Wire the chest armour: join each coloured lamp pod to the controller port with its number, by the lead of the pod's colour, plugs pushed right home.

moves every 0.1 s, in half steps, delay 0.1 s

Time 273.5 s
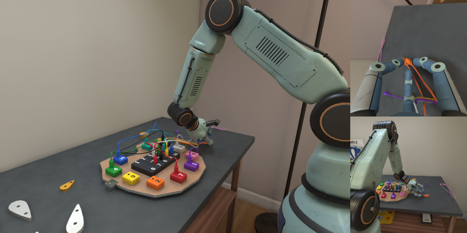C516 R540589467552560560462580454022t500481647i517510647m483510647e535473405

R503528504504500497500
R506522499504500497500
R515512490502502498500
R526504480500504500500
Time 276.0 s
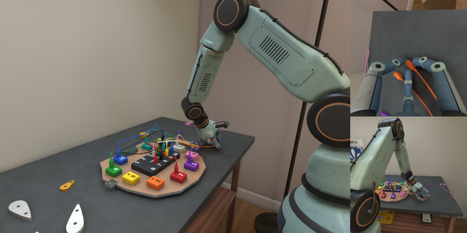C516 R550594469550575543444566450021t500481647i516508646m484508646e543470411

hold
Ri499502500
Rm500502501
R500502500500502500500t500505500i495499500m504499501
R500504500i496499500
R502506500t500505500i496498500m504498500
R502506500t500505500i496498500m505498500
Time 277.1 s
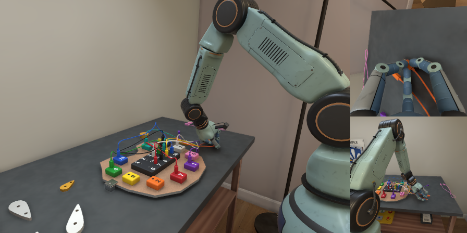C516 R550596469551575543444566451005t500491645i511503645m489502645e543471412

R500504500t500518488i473488479m527488479
R500494500t500521486i469487475m531487475
R500482498t500522485i468486473m532487473
R502460498i467486473m533486472
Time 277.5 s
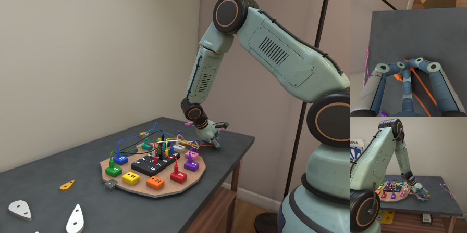C516 R550595469551575543444566451002t500493643i511502644m490501644e543471411

R500446500t500519486
R500450500t500519487m533487472
R500464500t500518487i468487473m533487473
R500482500
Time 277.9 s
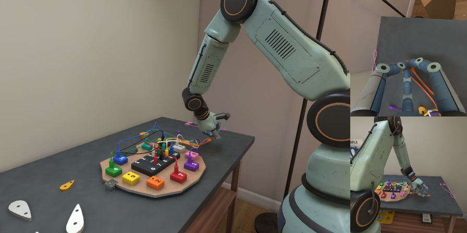C516 R550584469550575543443566451002t500494643i510502644m490501644e548463406

Ri468487474
Rt500518488m533488473
hold
R498498498
R489478493503506506500i467488474
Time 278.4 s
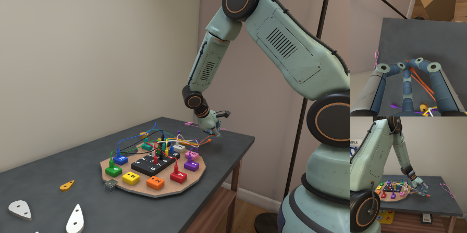C516 R550583469551575543444566451002t500494643i510502644m490502644e548463406

R478454487504514514500t500517488
R469438480507520519500
R465430477507526523500
R462434473507528525500t500517489
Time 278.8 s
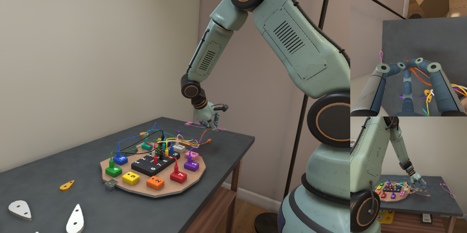C516 R544573466547579540432561460002t500494643i510502644m490502644e551457401

R460442473507528525500i467488474m533489473
R458452471507528525500
R456460470507528525500t500516489
R455468466507528525500
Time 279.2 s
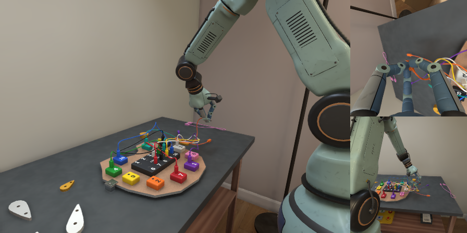C516 R534560459538585536413546483002t500494643i510502644m490502644e558449391

R455474466507526523500i467489474m533489474
R455480466509526525500t500515490
R453484466509528525500
R453486464507528525500
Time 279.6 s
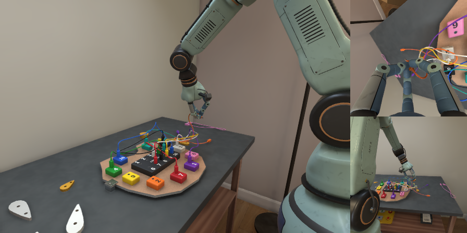C516 R525556452530589535405532501002t500494643i510503644m490502644e559447388

R455490466507528525500
R455490466507528525500
R457492463507526525500t500514491
R457494463508526527500
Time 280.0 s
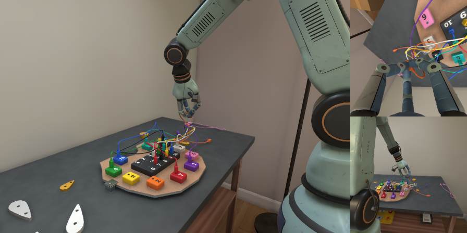C516 R515554444521591535404514523002t500494643i510503644m490502644e560446384

R457494463508526527500i467489473m533490473
R457494463507526525500
R456496462507528525500i467490474
R454500462507528525500
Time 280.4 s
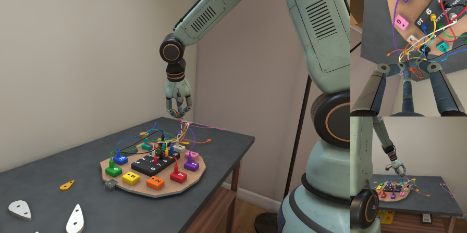C516 R505553436511592538410493542002t500494643i510503644m490502644e562445381

R456500462507526525500t500513491
R454502460509526525500m534490473
R454502458509528525500t500513492
R456506458507528525500i466489473
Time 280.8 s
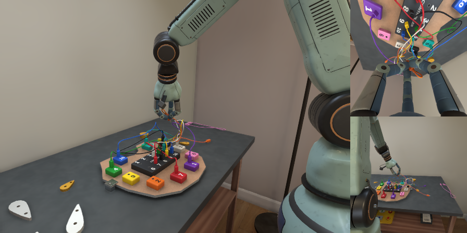C516 R494553427501590543425472560002t500494643i510503644m490502644e560445378

R456508456507526525500m534490472
R457512451507526525500i467490474m534490473
R457518449508528527500m533491474
R459530447508528527500t500513492
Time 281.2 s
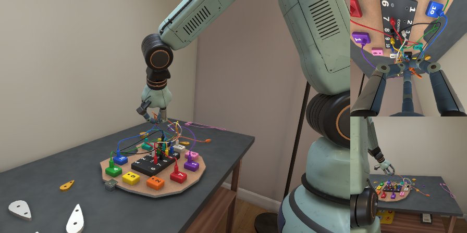C516 R484555417494587549446456571002t500494643i510503644m490502644e555446375

R465544448508528527500
R475564461509526525500t500512492
R484580474507524523500
R492578489504518518500m534491473
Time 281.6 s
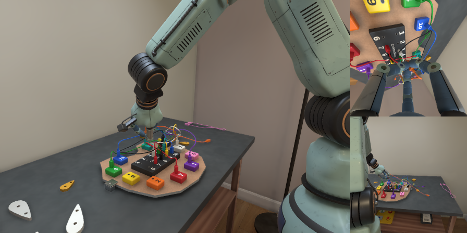C516 R478566409489582556467444576002t500494643i510503644m490502644e547450373

R500566500503510510500t500512493
R505546507
R507524509
R507508507t500519487i470486477m530486476
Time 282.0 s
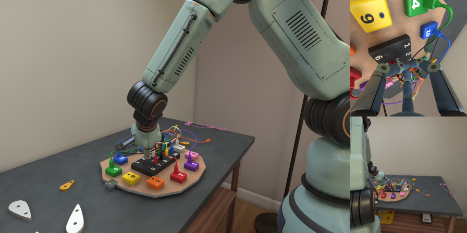C516 R478578409488581558475441577002t500493644i510503644m490502644e537457373

hold
Ri471486477m530487477
Ri471487478
Rt500518488m529488478
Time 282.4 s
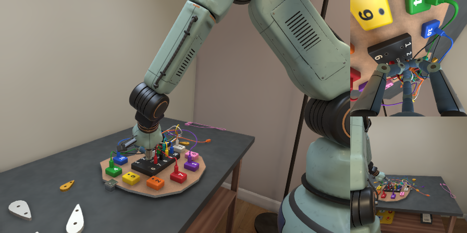C516 R479579409488581558475441577002t500494643i511502644m490501644e537457373

Rt500517488i472488479
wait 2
R499512504499500504500t500517489i472488480m528488479
R499524508499500506500
R501524510
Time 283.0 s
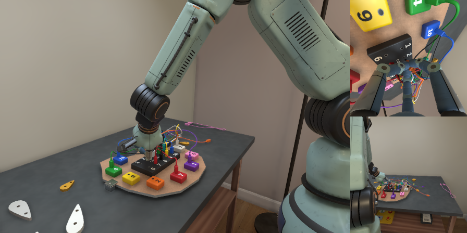C516 R479581410486581557477441577002t500494643i511502644m490501644e536458374

R503518506
R502514502
R502512498
R502514498t500515490i473488481m527488481
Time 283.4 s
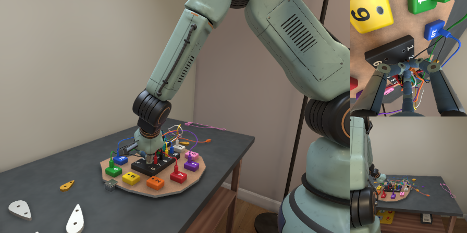C516 R479584411486581557477441577001t500495643i510503645m490502645e535459374

R500514502i474488481
Rt500514491
R498512502i474488482m526488481
R498510502t500513491i475488482
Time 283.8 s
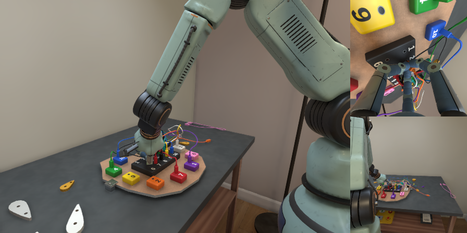C516 R480584411486580558477441577001t500495643i510504645m490503645e534460374

Rm526488482
hold
Ri475488483
R498512502
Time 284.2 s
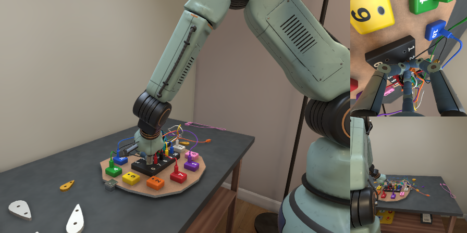C516 R480584411486580558477441577001t500495643i510504645m490503645e534460374

R500518502
R500522500
R500524500
R498526502t500512492
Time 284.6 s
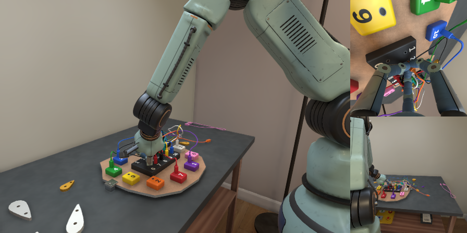C516 R480585410485580558477440577001t500496642i510504645m490504645e534460374

R498522502i475487482
Rt500512492i475487482
hold
Rm526486481
Ri474486482m527486481
Rt500512492
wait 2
R498510502t500509493i477487484m524488483
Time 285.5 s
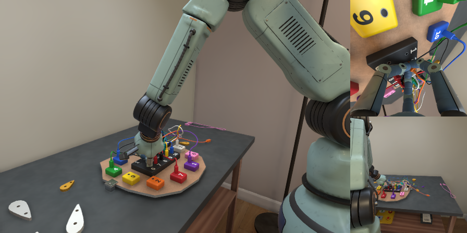C516 R480586410485580558477440577001t500497642i510505645m490504645e533461374

R498502502t500499499i488494493m513494493
R498502502t500488503i501502500m499502500
Rt500486504i506505502m494506502
R500500500t500487504i507506502m494507502
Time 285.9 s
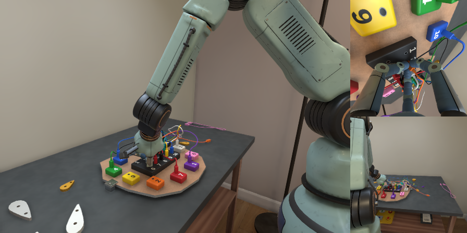C516 R480586410486581557477441577010t500489644i512506645m487505645e534461374

R500492500i506505502m494506502
R504474487t500491503i502502501m495505501
R508454473t500492503
R511430462500502502500t500498501
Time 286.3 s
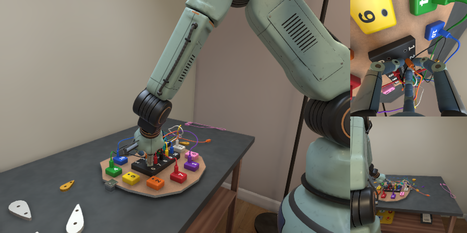C516 R480580408486581557477441577026t500479647i517510647m481512647e538457373

R512414458498506502500t500502500m501498500
R510412466491514507500t500503499m502497500
R508422485486522514500
R504438516484528518500
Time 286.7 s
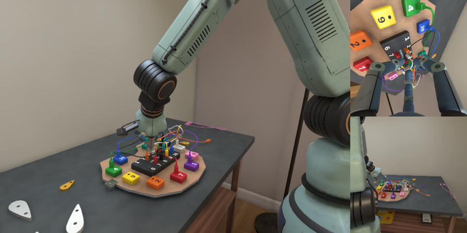C516 R482564401486582555485443581024t500480647i517510647m482510647e548450370

R500454542484530518500
R495472555484528518500
R494484559482528519500
R496492559484528518500
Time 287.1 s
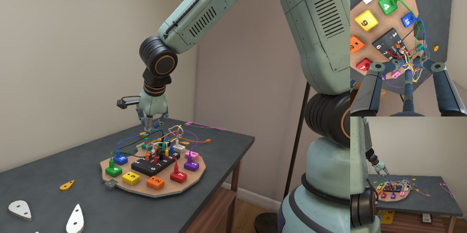C516 R482556410485586548511453588023t500481647i517510647m483510647e557445373

R496494557484528518500
R497496555484528518500
R497498553484528518500
R497500553484528518500
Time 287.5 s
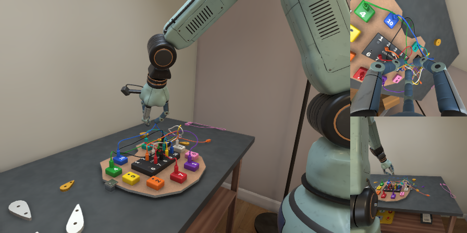C516 R481554422482590540535467588023t500481647i517510647m483509647e558445377

R497500551484528518500
R497500551484528518500
R497502551484528518500
R497502551484528518500
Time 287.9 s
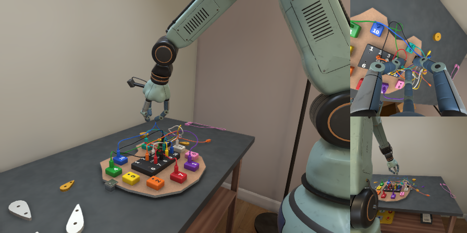C516 R480555434477592533559486579023t500481647i517510647m483509647e558447382

R499502551484528518500
R499502549484528518500
R499504549484528518500
R499506549484528518500
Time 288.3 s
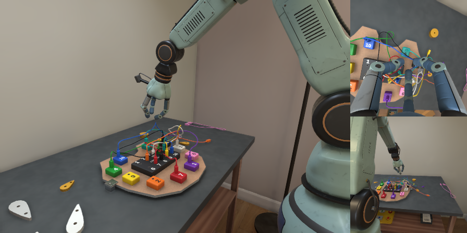C516 R480555443472592528574502567023t500481647i517510647m483509647e557448386

R499508549484528518500
R499510549484528518500
R499512549484526518500
R499514549486526518500
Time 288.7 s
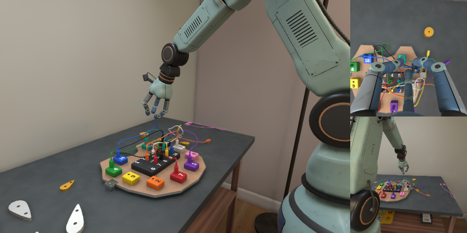C516 R479557454465591523585520549023t500481647i517510647m483509647e555451391

R501516548486528518500
R501518548484528518500
R501524548484528518500
R500528546484528518500
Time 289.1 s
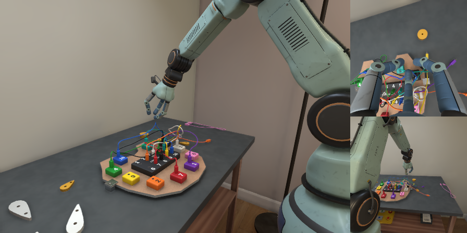C516 R479561466457588521589538524023t500481647i517510647m483509647e553456400

R500532544484528518500
R500536544485528520500
R502540544485528520500
R504546544484528518500
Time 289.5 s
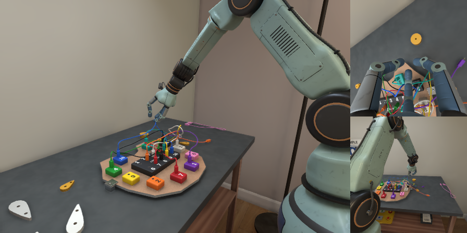C516 R479568474450584520586550503023t500481647i517510647m483509647e552460406

R506552542484528518500
R510558529486526518500
R516562514486524516500
R520554499491518511500
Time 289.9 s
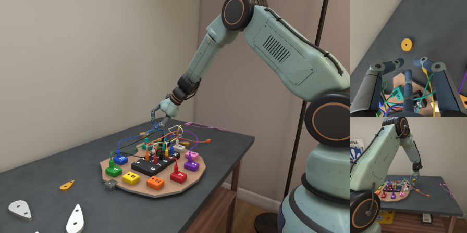C516 R481582482443580521577560478023t500481647i517510647m483509647e549470417

R523544491495510507500
R522532487
R517520490
R509510495
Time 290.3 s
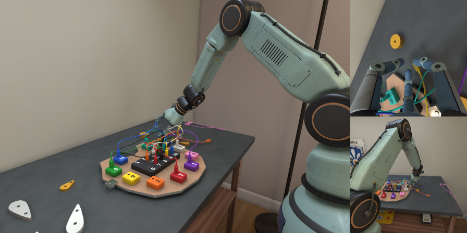C516 R486589480442578522574562473023t500481647i517510647m483509647e549472419

hold
R500500498500502500500
hold
hold
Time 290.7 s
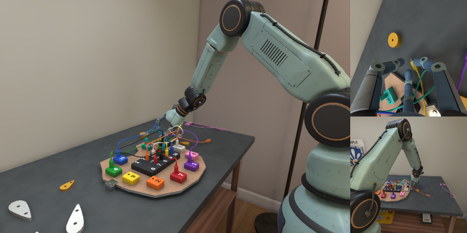C516 R486589479442578522573562472023t500481647i517510647m483509647e549472419

hold
R502508498
R503518494500502502500
R501524496
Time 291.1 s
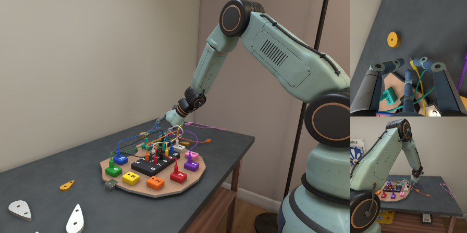C516 R486590479442578522573562472023t500481647i517510647m483509647e549472419

R498524500
R498518500
R498510500
Rm501501500
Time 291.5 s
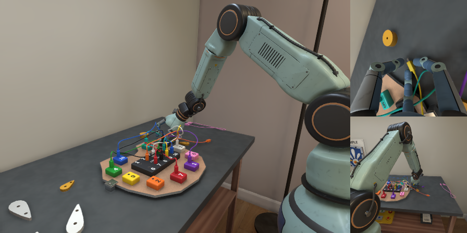C516 R486595478442578523573563472022t500481647i517510647m483509647e548475420

hold
Rm501502499
Ri500501500
hold
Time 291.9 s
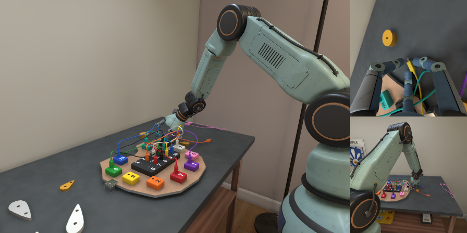C516 R486595478442578523573563472022t500481647i517509647m483509646e548475420

hold
Ri500501500
Rt500505500i496498500m503499501
R500504500m503498501
R500506500t500505500i496498500m503498501
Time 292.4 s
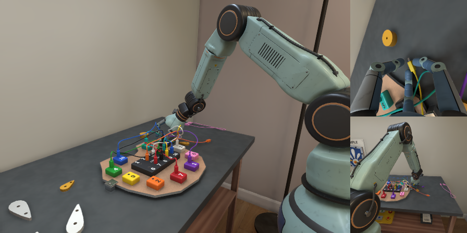C516 R486595478442578523573563472018t500483647i515508647m485509646e548475420

R500508502t500505500i500501500m504498500
R498508502t500504498i494498498m505498498
R498510502t500513493i482491490m518492490
Rt500522486i470485479m529486479
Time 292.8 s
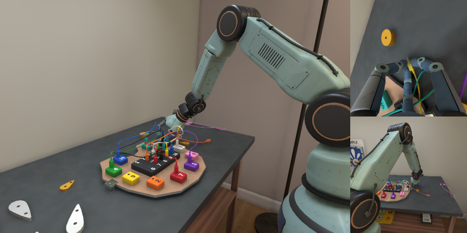C516 R486595478442578523573563472010t500489646i513505646m487505646e548475421

R498506500t500525483i466484472m533484472
R498500498m532486473
R500490498500500498500t500522485i467486473m531487475
R503474504t500520486i467486474m529488477
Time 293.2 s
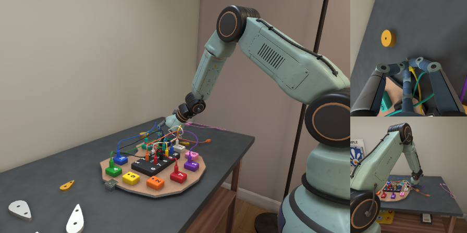C516 R486596479442578523573563472002t500494643i512502645m491501644e548476421

R508454511t500519487i467487475m528487478
R510450515
R510460513t500518488i468487476m527487479
R505476509t500517488i469488477m526487480
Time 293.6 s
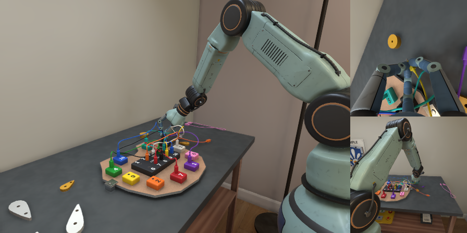C516 R488587481442578523573562472002t500495643i513501645m492502644e551470418

hold
R500496502t500517489i469488478m525488481
Rt500516489
R500500500i470489478
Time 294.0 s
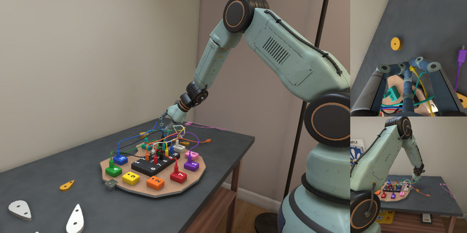C516 R488584482442578523573562472002t500495643i513501645m492502644e552469418

hold
R513496504502498498500i470489479m524488482
R534488516503494494500
R558476522504488487500
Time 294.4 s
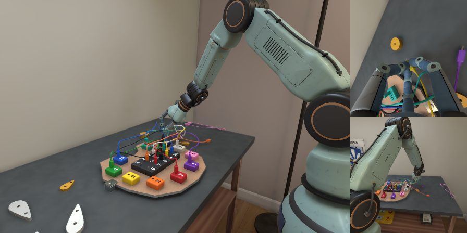C516 R489584482442578523573562473002t500495643i513501645m492503644e552469418

R577464520506482481500
R581450501509478479500
R571438474509476477500
R552436451511476474500
